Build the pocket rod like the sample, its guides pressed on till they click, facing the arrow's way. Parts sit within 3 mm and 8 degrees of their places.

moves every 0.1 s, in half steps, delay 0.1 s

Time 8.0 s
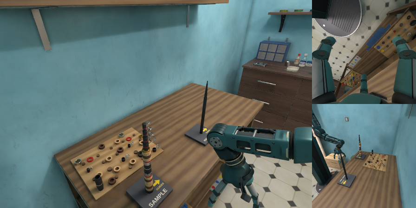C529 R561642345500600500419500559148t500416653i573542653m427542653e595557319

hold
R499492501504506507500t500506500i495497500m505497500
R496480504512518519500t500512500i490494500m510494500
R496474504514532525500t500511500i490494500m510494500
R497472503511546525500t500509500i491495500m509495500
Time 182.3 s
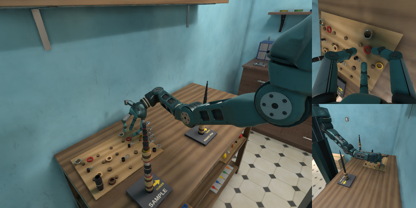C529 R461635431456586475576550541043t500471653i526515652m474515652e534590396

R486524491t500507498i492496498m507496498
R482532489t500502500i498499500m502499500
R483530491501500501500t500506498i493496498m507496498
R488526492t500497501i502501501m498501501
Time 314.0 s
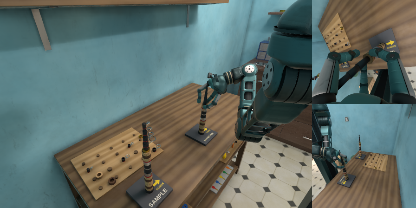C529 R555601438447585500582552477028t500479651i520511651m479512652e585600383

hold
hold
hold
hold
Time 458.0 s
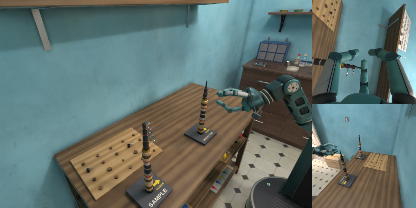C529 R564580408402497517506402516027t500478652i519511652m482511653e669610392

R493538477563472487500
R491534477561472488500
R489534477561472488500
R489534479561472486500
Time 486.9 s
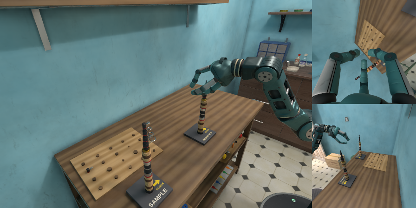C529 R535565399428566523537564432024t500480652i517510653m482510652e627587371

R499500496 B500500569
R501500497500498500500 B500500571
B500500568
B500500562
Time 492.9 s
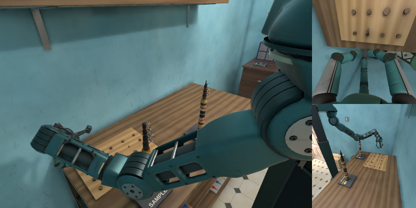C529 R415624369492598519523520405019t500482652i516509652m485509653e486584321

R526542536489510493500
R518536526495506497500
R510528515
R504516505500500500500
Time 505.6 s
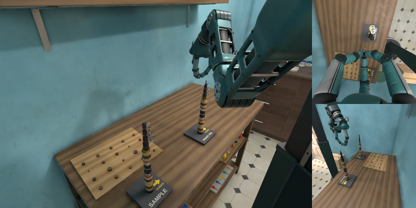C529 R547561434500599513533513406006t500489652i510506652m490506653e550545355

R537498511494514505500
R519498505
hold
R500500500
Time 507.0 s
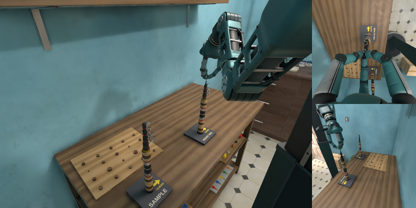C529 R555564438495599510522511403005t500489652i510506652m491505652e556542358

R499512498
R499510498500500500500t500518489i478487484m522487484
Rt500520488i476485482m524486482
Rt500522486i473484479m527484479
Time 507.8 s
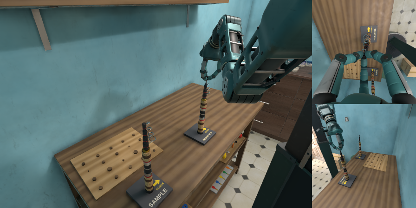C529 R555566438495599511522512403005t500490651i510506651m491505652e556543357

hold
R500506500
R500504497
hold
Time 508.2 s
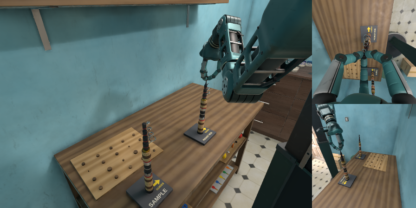C529 R555566438495599511522512403005t500490651i510506651m491505652e556543358

R500502500
R499500498
R498502497
Rt500516491i479487485m520488486
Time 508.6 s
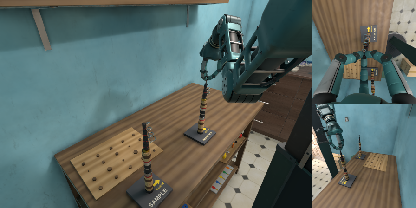C529 R555566438495599510522511403005t500490651i510506651m491505652e556543358

R498500501
R497502502t500518490i476485483m523487484
R496506501t500517490i478486484m521488485
R497506500t500516491i479487485m520489486
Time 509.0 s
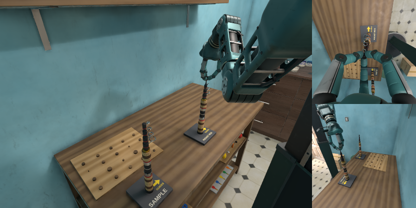C529 R555566438495599510522511403005t500490652i510506651m491505652e555543358

Rt500518489i476485482m523487484
Rt500520488i474484480m525486482
R497504502t500522487i473483479m527485480
R498504504i473483479
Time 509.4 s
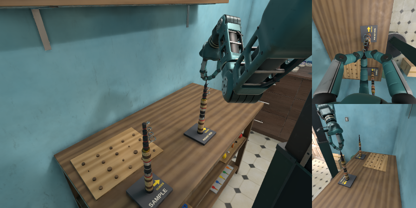C529 R555566438495599511522512403005t500490651i510506651m491505652e555543358

Rt500521487
R500502503
R501502504
hold
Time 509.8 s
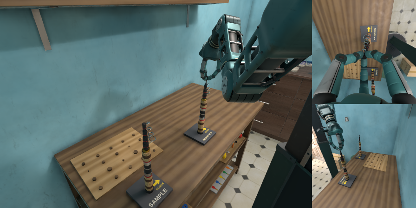C529 R555566438495599510522511403005t500490651i510506652m491505652e555542358

R504500502
R506500498
R506504498
Rt500515492i478487485m521489487
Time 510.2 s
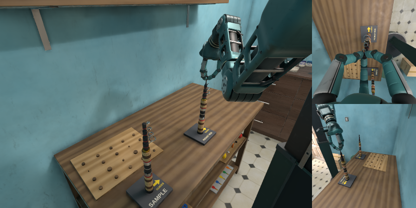C529 R556566439495599510522511403005t500490651i510506652m491505652e556542358

R503506498t501516491i477486484m522489486
Rt501518489i474484480m524487483
R502508499t501521487i472483478m527486480
R502506496m527486480
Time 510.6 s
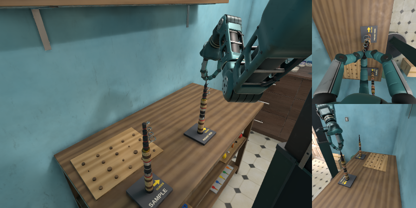C529 R556566438495599511522512403005t500490652i510506652m491505652e556542358

R505504493m527486480
R503504495i472483478m527486480
R499502496t501520487i472483478m527486480
R498500497t501520487i472483478m527486480
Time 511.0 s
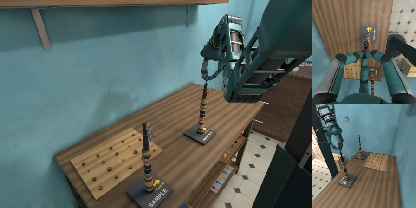C529 R556566438495599511522512403005t500490651i510506652m491505652e556543357

R496504498t501520487i472483478m527487480
R496506501t501518489i475485481m524488483
R497506500t501515492i478487485m521491487
R499506498t501517490i475485482m523489484
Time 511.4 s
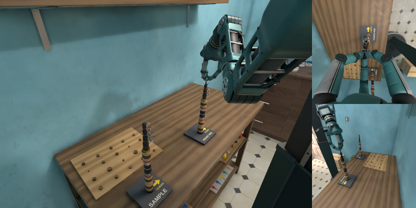C529 R556566438495599511522512403004t500490651i510506652m491505652e556543357

R500508500t501519488i472483478m526488481
R500510500t501520487i471483476m527487480
Rt501520487i472483477m527487480
R499510498t501520488m527487481
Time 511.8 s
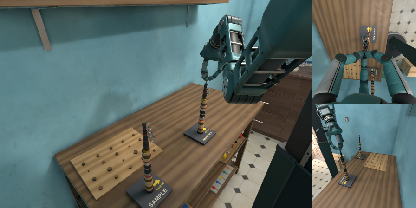C529 R556566438495599511522512403004t500490651i510506652m491505652e556543357

Rt501520488m527487481
Rt501520488m527488481
R497508500t501520488m527488481
R497506500t501520488m527488481
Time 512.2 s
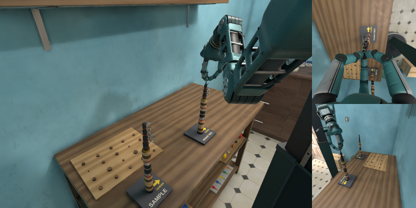C529 R556566438495599511522512403004t500491651i511506652m491505652e556543357

Rt501520488m527488481
R500504500t501520488m527488481
R499502498t501520488m527488481
Rt501520488m527488481
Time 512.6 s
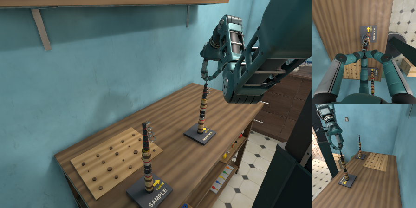C529 R556566437495599511522512403004t500490651i510506652m491505652e556543357

R499502498t501520488m527488481
R499500498t501520488m527488481
R498502497t501520488m527488481
R499504498t501520488i471483477m527489481
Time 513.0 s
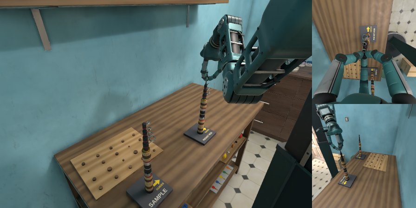C529 R556566437495599510522511403004t500490651i510506652m491505652e556543357

Rt501518490i474484480m525490484
R500506500t501520488i471483477m527489481
Rt501520488m527489481
R501508502t501520488m527489481
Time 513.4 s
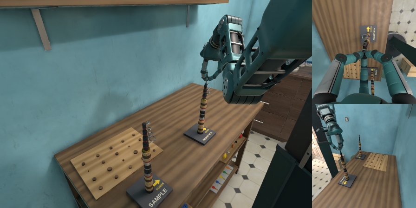C529 R556566437495599511522512403004t500490651i510506652m491505652e556543357

R498506501t501520488m527489481
R498504501t501519488m527489481
Rt501519488m527489481
Rt501519488m527489481
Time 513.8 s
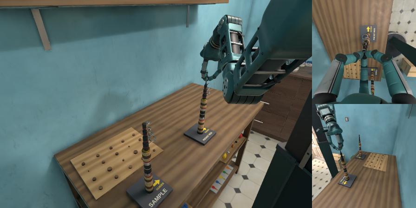C529 R556566437495599511522512403004t500490651i510506652m491505652e556543357

R498506501t501519488m527489481
R498508501t501519488m527489481
Rt501519488i471483476m527489481
R500508503t501519488m527489481
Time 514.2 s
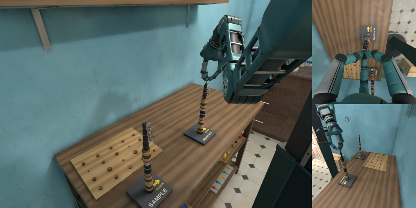C529 R556566437495599511522512403004t500491651i510506652m491505652e556543357

R498506507t501519488m527489481
R498506504t501519488m527490481
R500506500t501519489m527490481
Rt501519489m527490481
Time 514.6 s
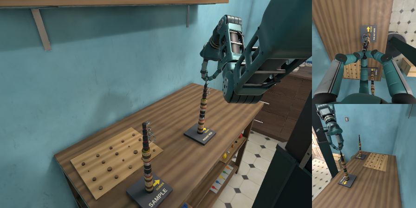C529 R556566437495599511522511403004t500491651i510506652m491505652e556543357

R498508501t501519488m527490481
Rt501519489m527490482
R500510500t501519489m527490482
R501508504t501519489m527490482
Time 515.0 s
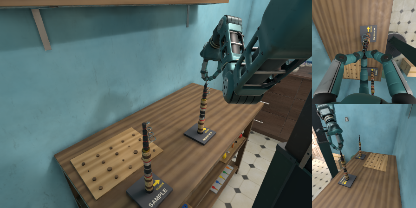C529 R556566437495599511522512403004t500490651i510506652m491505652e556543357

R501506504t501519489m527490482
R498506501t501519489m527490482
Rt501519489m527490482
R498508501t501519489m527490482
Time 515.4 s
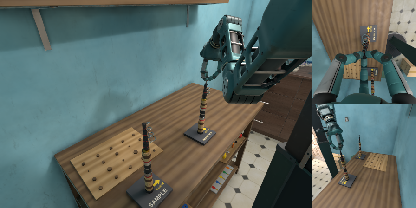C529 R556566437495599511522512403004t500490651i510506652m491505652e556543357

Rt501519489m527491482
R500510500t501519489m527491482
R501508502t501519488m527491482
R502506503t501519489m527491483
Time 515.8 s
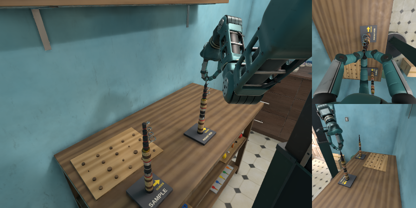C529 R556566437495599511522512403004t500490651i510506652m491505652e556543357

R500506503t502519489m527491483
Rt502519489m527491483
R500508500t502519489m527491482
Rt502518489m527491482
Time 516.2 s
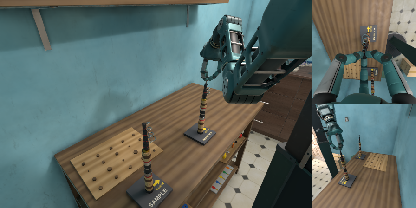C529 R556566437495599511522512403004t500490651i510506652m491505652e556543357

Rt502518489i470483475m527491482
R501508502t502518489m527491482
R504506502t502518489m527491482
R506504501t502518489m527491482
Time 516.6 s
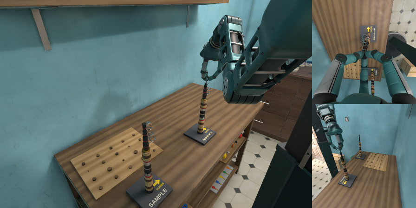C529 R556566437495599511522512403004t500490651i510506652m491505652e556543357

Rt502518489m527491482
R504502499t502518489m527491482
R507502499t502518489m527491482
R507500499t502518489m527491482
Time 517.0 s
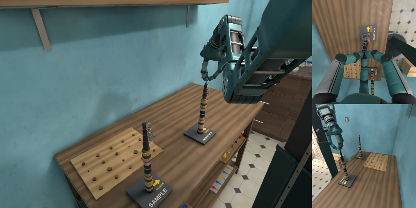C529 R556566437495599510522511403004t500490651i510506652m491505652e556543357

R504500499t502518489m527491482
R502502499t502518489m527491482
R500504500t502513493i476486482m521496489
R497506500t502513493m521496489
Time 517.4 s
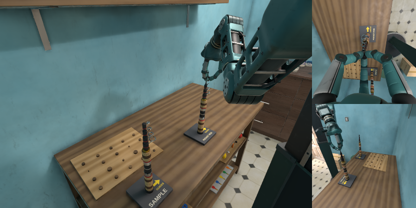C529 R557566437495599510522511403005t500490651i510506652m491505652e556543357

Rt502515491i473485479m523494486
R496508501t502517490i470482474m526492484
R493506501t502518489i469482473m527492482
R491504502t502518489i470483475m527492482
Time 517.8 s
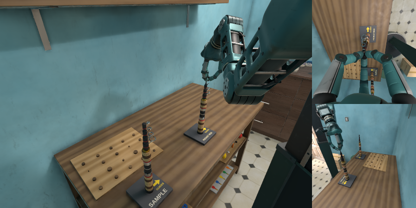C529 R557566437495599511522512403005t500490651i510506651m491505652e556543357

R496504501t502518489m527492482
R497506500t502518489m527492483
R500508500t502518489m527492483
R500508500t502518490m527492483
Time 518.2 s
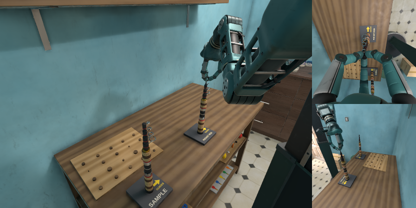C529 R556566437495599511522512403004t500490651i510506651m491505652e556543357

Rt502518490m527492483
R498508501t502518490m527492483
R495506504t502518489m527492483
R492506503t502518489m527492483
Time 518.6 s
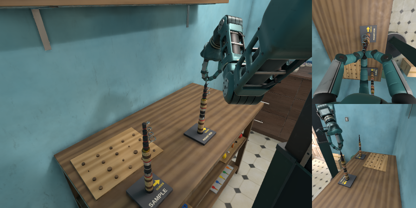C529 R556566437495599511522512403005t500490651i510506651m491505652e556543357

R495504504t502518489m527492483
R495502507t502518490m527492483
R494504505t502518490m527493483
R496506501t502518490m527493483
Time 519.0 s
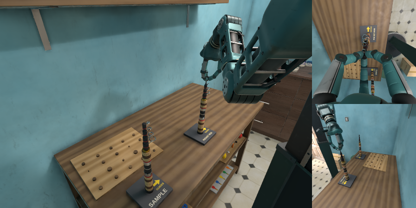C529 R556566438495599511522511403005t500490651i510506651m491505652e556543357

R500506497t502518489m527493483
R502502499t502513493i476486482m521497489
R502504499t502511494i477487483m519498490
R500506500t502511494m519498490
